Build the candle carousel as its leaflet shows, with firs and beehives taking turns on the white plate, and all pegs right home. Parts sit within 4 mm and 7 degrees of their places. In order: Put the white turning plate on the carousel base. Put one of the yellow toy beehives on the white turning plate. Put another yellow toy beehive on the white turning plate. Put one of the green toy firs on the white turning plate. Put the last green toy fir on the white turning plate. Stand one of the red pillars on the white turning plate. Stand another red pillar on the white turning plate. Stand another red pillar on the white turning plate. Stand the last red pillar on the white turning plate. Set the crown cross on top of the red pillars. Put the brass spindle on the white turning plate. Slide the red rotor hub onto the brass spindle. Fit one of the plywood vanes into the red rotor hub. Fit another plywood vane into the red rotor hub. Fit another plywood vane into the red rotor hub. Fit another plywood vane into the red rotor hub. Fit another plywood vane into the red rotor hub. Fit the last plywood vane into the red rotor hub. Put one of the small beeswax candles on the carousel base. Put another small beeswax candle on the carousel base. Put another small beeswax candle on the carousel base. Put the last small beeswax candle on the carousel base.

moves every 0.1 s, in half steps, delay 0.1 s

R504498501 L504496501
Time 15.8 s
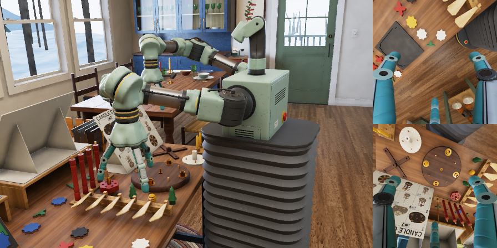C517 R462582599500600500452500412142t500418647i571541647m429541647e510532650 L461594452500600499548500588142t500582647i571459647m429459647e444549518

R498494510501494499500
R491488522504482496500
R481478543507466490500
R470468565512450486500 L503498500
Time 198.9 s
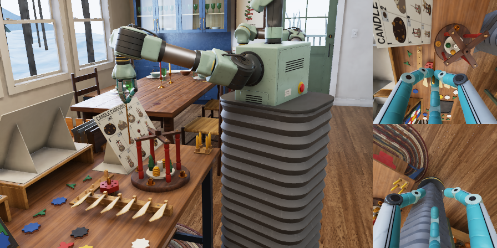C517 R572577705500600500596500471044t500470646i526515647m474515647e642528707 L437575590500600502596499527000t500506646i509495646m493497646e457514521

L606418492501508499500m514505492
L601422492501508499500
L591434493501508499500
L579448493500508497500
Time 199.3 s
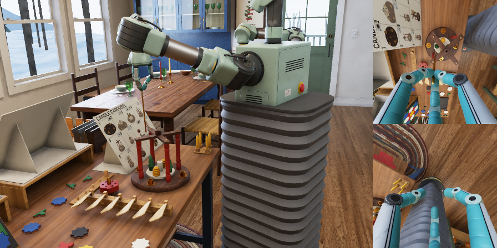C517 R572577705500600500596500471044t500470646i526515647m474515647e642528707 L454562589501600502597499523000t500506646i509495646m493497646e460508517

L562472493
L540496495
L521512496
hold
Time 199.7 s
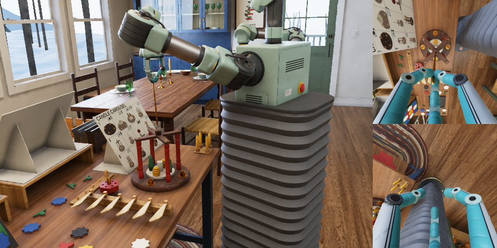C517 R573577705500600500596500471044t500470646i526515647m474515647e642528707 L465556588502600502598498520000t500506646i510495646m493497646e462505516

hold
hold
hold
L503498497
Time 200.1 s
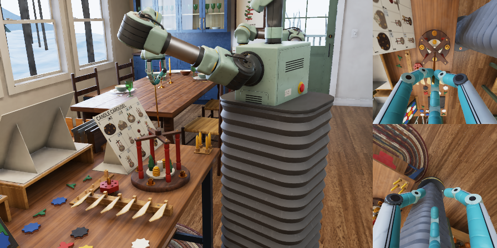C517 R572577705500600500596500471044t500470646i526515647m474515647e642528707 L466558588502600502598498520000t500506646i509495646m493497646e462505516

hold
hold
hold
L500500497
L497502494
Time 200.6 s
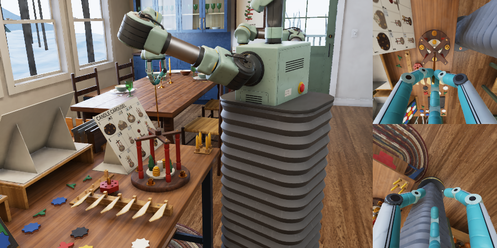C517 R572577705500600500596500471044t500470646i526515647m474515647e642528707 L466558588502600502598497520000t500506646i510495646m493497646e462506516

L495506491
L493508490
L496510493
L499510496
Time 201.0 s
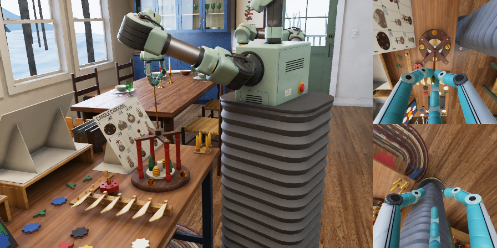C517 R572577705500600500596500471044t500470646i526515647m474515647e642528707 L465559587502600502598498520000t500506646i509495646m493497646e461506515

L503508497
L503506497
L501506499
L501504499
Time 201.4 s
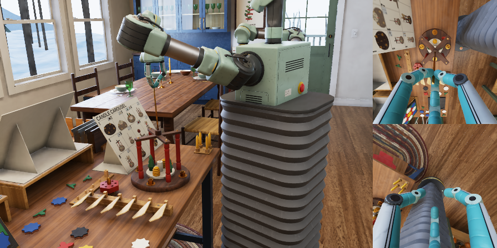C517 R572577705500600500596500471044t500470646i526515647m474515647e642528707 L465561587502600502598497520000t500506646i510495646m493497646e461507515

hold
hold
hold
L507514499500500503500
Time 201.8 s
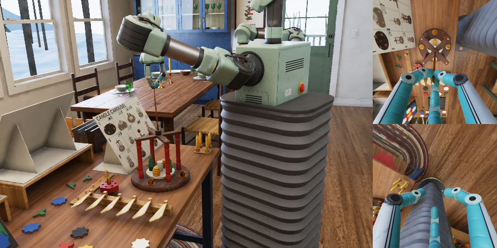C517 R572577705500600500596500471044t500470646i526515647m474515647e642528708 L465561587502600502598497520000t500506646i509495646m493497646e461508515

L513534502498500507500
L516564502t501492496i486508491m514504493
L516584502498500507500
L511600500e481538515
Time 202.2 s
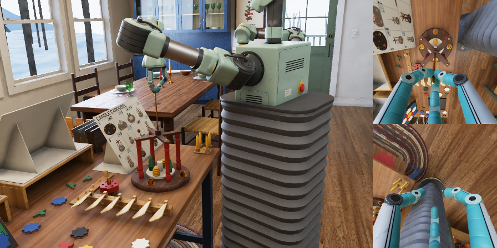C517 R572577705500600500596500471044t500470646i526515647m474515647e642528707 L467568587499600501598500520000t500506646i510495646m494496646e460509516

L506606500500500503500
L503600497
L503586497
L503566497
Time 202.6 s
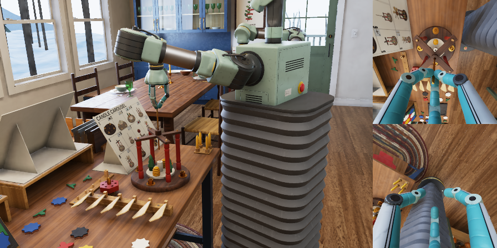C517 R572577705500600500596500471044t500470646i526515647m474515647e642528708 L467584588498600501598502520000t500506646i510495646m494496647e457516518

L501546499
L501528499
hold
hold
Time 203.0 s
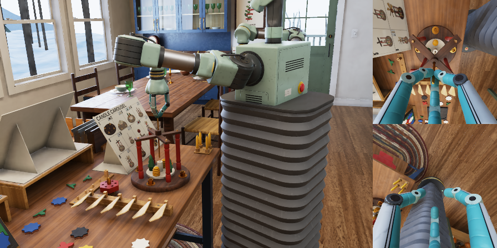C517 R572577705500600500596500471044t500470646i526515647m474515647e642528707 L467592588498600501598502520000t500506646i510495646m494496647e455521519

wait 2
L501500499
L501504499
L500508500497500500500
L500512500
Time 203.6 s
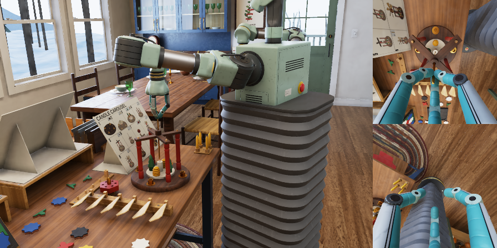C517 R572577705500600500596500471044t500470646i526515647m474515647e642528707 L467593588498600501598502520000t500506646i510495646m494496647e455521519

L500512500t501492496i485507491m513505492
L501512499499500499500
L501510499
L501508499
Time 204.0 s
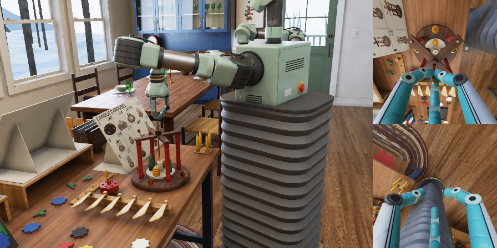C517 R572577705500600500596500471044t500470646i526515647m474515647e642528707 L467596588498600500598502520000t500506646i509495646m494496646e455522520

L501506499
L501504499
L501506499
L501508499
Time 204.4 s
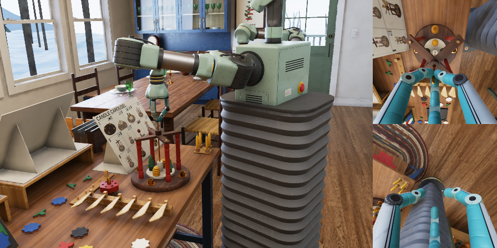C517 R572577705500600500596500471044t500470646i526515647m474515647e642528707 L467597588498600499598502520000t500506646i509495646m494496646e454523521

L501510499
L503510497
L503510497
L503510497
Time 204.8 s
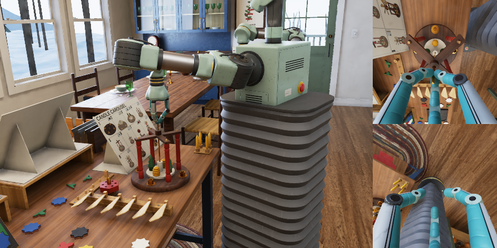C517 R572577705500600500596500471044t500470646i526515647m474515647e642528707 L467599588498600499598502519000t500506646i509495646m494496646e454524521

L501512499
L501512499
L501512499
L501510499
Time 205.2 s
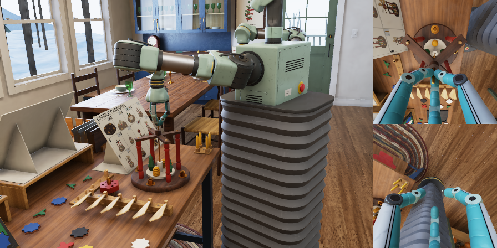C517 R572577705500600500596500471044t500470646i526515647m474515647e642528707 L467601588499600499598502520000t500506646i509495646m494496646e454525521

L500508497
hold
L501498499
hold
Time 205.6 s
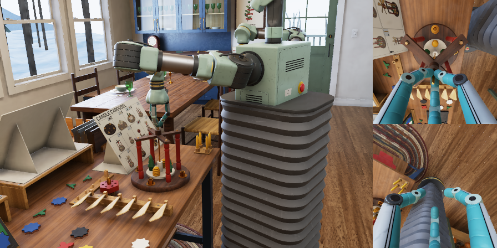C517 R573577705500600500596500471044t500470646i526515647m474515647e642528707 L467602588498600500598502519000t500506646i509495646m494496646e454525521

hold
L500498497
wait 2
Lt501493496i486507491m512504493
Lt500497498i494503496m505502497
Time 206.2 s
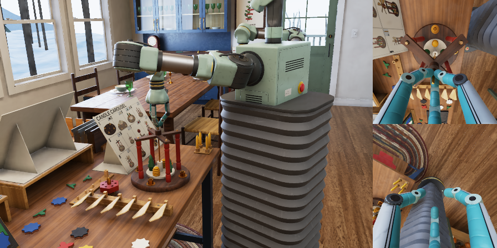C517 R572577705500600500596500471044t500470646i526515647m474515647e642528708 L467602588498600499598502520000t500506646i509495646m494496646e454525521

Lt500501500i501500500m499500500
Lt500502500i501499500m499499500
Lt500503500i502499500m498498500
Lt500504500i503498500m497498500
Lt500510500i509495500m491494500
L503498497t500518500i515491500m485491500
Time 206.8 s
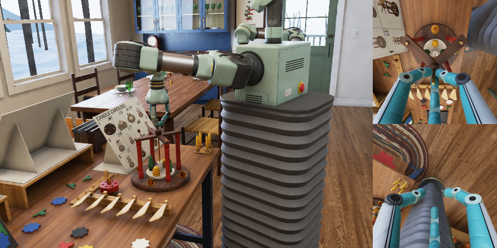C517 R572577705500600500596500471044t500470646i526515647m474515647e642528707 L467602588498600499598502520009t500511646i513493646m490494647e454525521

Lt500516500i512493500m486492500
Li507496500
Lt500504500
hold
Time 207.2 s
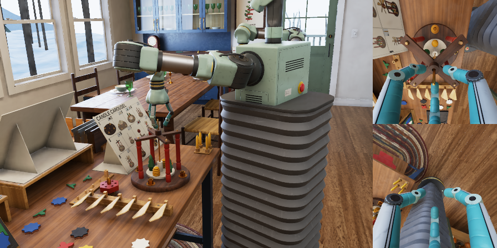C517 R572577705500600500596500471044t500470646i526515647m474515647e642528707 L467602588498600499598502520040t500528646i525486646m476486647e454525521

hold
hold
hold
L501490499
L501478499
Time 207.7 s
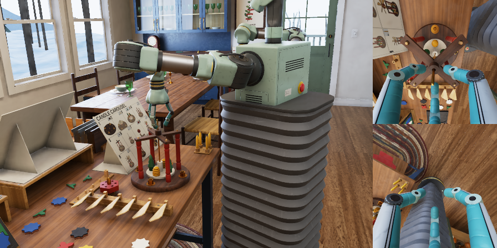C517 R572577705500600500596500471044t500470646i526515647m474515647e642528707 L467602588498600499598502520042t500529646i525486646m475486647e454525521

L501464499
L501452499
L493438493
L479428484
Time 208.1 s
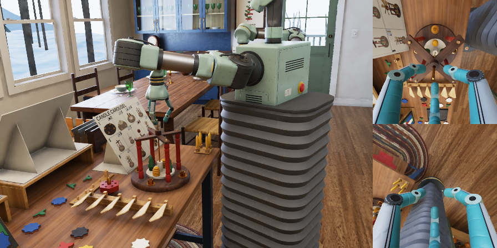C517 R572577705500600500596500471044t500470646i526515647m474515647e642528707 L467597588498600499598502520042t500529646i525486646m475486647e454523521

L451454467
L423496449
L402540436
L391564430
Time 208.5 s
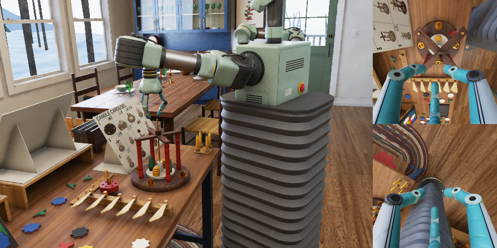C517 R573577705500600500596500471044t500470646i526515647m474515647e642528707 L459591583499600500598501520042t500529646i525486646m475486647e456521515

L387574429
L388578430500500500500
L391578430
L394580430
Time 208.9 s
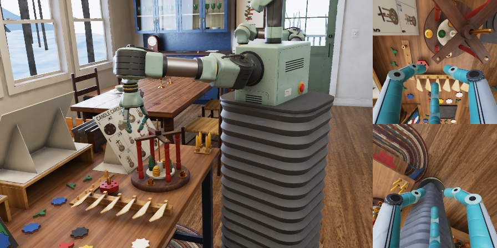C517 R572577705500600500596500471044t500470646i526515647m474515647e642528708 L441603573500600500598500520042t500529646i525486646m475486647e458529506

L398586434
L405596439
L420608449
L437616458
